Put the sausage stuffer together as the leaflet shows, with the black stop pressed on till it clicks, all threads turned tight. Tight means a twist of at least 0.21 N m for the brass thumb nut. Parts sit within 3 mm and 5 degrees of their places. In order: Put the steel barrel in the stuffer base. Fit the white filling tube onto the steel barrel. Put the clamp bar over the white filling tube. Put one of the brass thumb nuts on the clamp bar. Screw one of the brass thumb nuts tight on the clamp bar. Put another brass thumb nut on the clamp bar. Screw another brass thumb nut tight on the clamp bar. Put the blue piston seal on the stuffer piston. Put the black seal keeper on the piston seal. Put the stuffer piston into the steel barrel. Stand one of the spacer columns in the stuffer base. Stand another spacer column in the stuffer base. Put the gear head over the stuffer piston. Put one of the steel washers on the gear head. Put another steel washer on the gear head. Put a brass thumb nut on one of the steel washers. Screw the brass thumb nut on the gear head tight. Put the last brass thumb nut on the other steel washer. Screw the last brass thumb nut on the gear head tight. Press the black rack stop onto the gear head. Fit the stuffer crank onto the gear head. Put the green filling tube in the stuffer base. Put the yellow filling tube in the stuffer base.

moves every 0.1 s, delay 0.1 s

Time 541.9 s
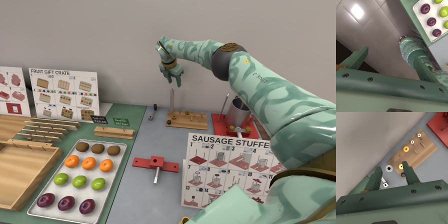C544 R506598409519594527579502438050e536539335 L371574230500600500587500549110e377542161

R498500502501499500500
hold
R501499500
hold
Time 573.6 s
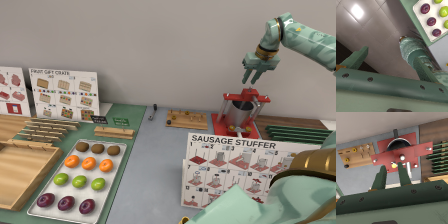C544 R583582382500599517599502490028e611536309 L371573230500600500587500549110e377542161

R448528508504500500500
R452535511505500500500e481498520
R457540513506500500500e478499521
R461543514507500501500
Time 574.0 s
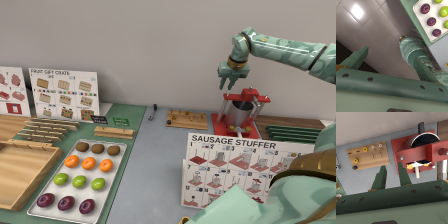C544 R561594386501597522599501489028e602535317 L371573230500600500587500549110e377542161

R465547515507500500500
R470549515508500500500
R474552515509500500500
R483554516510500500500
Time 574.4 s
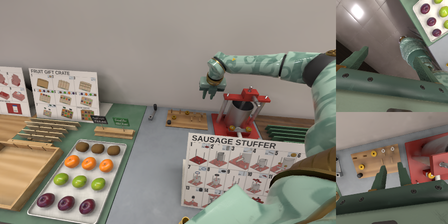C544 R547614393502595532599501489028e591541326 L371573230500600500587500549110e377542161

R494555518511500499500
R507550519510500499500
R519539519508500500500
R523526516506500500500
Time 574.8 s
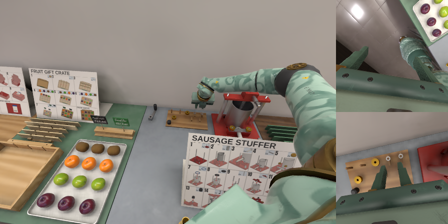C544 R546635400504590544599501488028e584551328 L371573230500600500587500549110e377542161

R519515511504500500500e498507500
R512507507503500500500
hold
hold
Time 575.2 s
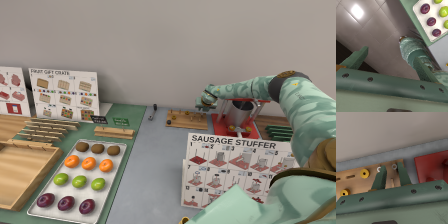C544 R553641405504588548599502488028e584553328 L371573230500600500587500549110e377542161

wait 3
R501500500
hold
R501500500
hold
hold
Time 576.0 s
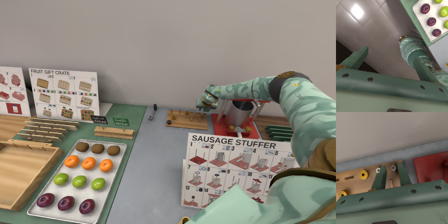C544 R553641405504587548599502488028e584553328 L371573230500600500587500549110e377542161

R501505501
R501512501499501500500
R500517501
R500518501
R501515500
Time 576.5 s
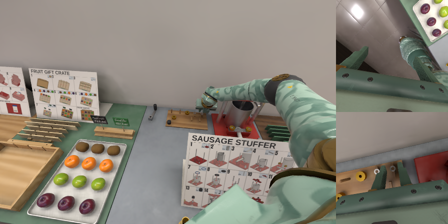C544 R553647405504588547599502487028e580557329 L371573230500600500587500549110e377542161

R500512499
R500507499
hold
hold
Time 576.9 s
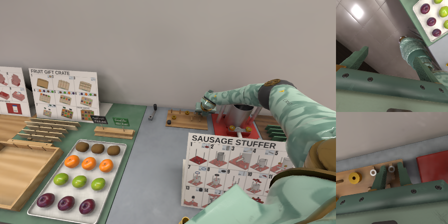C544 R553651405504588548599502487028e579560329 L371573230500600500587500549110e377542161

R500499500500500500472
hold
hold
hold
